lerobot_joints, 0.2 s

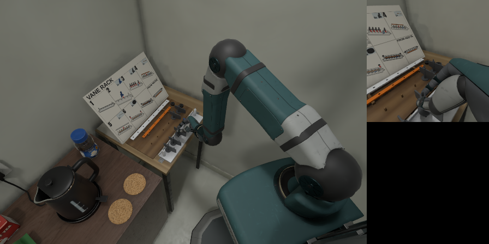R joints -16 68 118 -63 60, 548 176 85, 33 63 -70, 88 -47 0, 1, tips 15 35 124, 16 57 125, 7 45 65. Torso joints 822. Base. Camera -9 342 878, 59 -20 -79, -32 -95 0
{"j1.pos": -15.7, "j2.pos": 68.4, "j3.pos": 118.2, "j4.pos": -62.8, "j5.pos": 59.6, "grip.pos": 1, "thumb_x.pos": 15.5, "thumb_y.pos": 34.7, "thumb_z.pos": 124.4, "index_x.pos": 16.0, "index_y.pos": 56.8, "index_z.pos": 125.3, "middle_x.pos": 6.7, "middle_y.pos": 45.1, "middle_z.pos": 64.9, "t1.pos": 822.5, "forward.pos": 0.0, "left.pos": 0.0, "turn_left.pos": 0.0}

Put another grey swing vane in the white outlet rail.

{"j1.pos": -15.7, "j2.pos": 69.0, "j3.pos": 117.2, "j4.pos": -60.8, "j5.pos": 60.0, "grip.pos": 0, "thumb_x.pos": 16.2, "thumb_y.pos": 40.7, "thumb_z.pos": 122.9, "index_x.pos": 17.0, "index_y.pos": 50.6, "index_z.pos": 123.2, "middle_x.pos": 6.6, "middle_y.pos": 45.0, "middle_z.pos": 64.6, "t1.pos": 822.5, "forward.pos": 0.0, "left.pos": 0.0, "turn_left.pos": 0.0}
